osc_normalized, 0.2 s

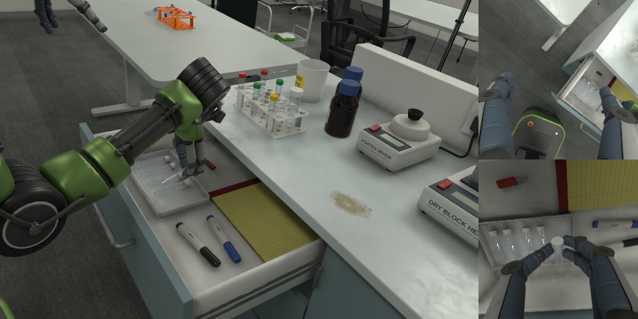R 609 -128 93, 6 -1 -100, -20 -98 0, 10, tips 0 -14 145, 12 14 147, -12 13 146. L 544 211 319, 45 1 -89, 38 -91 18, 126, tips 0 75 145, 12 -74 147, -12 -74 147. Camera 159 -677 590, 62 56 -55, 71 -70 10

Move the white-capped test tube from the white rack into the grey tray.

[0.001, -0.001, -0.011, 0.000, 0.000, 0.000, 1.00, 0.000, 0.000, 0.000, 0.000, 0.000, 0.000, 0.000, 0.000, 0.000, 0.000, 0.000, 0.000, 0.000, 0.000, 0.000, -1.00, 0.000, 0.000, 0.000, 0.000, 0.000, 0.000, 0.000, 0.000, 0.000]
